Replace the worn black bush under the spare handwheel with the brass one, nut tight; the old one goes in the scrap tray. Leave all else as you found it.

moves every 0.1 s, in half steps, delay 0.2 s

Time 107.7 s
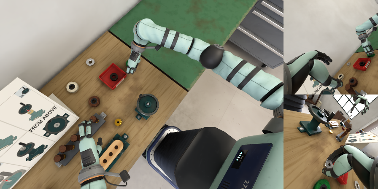C573 R505660328500600500450500413022t513520604i517554605m503554605e581616322 L475623251492582557541555427060t512497604i518425605m503425605e486593135

R512402473500470500500
R523428445500468500500
R533458418498468499500e518500515
R539482406499470497500
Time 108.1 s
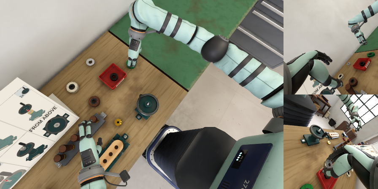C573 R506639326499600500469500405021t513520604i518554605m503554605e578604322 L475623251492582557541555427060t512497604i518425605m503425605e486593135

R542492400499470497500
R540496400498470499500
R538498399496472499500
R539500401496474499500
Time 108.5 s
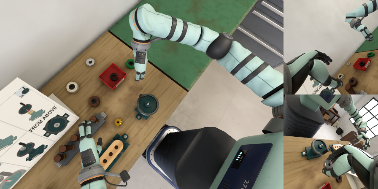C573 R513633307499600501492501400021t513520604i518554605m503554605e583606326 L475623251492582557541555427060t512497604i518425605m503425605e486593135

R536506409498474499500
R525522439498482499500
R513540471
R505544491498498499500t500511497
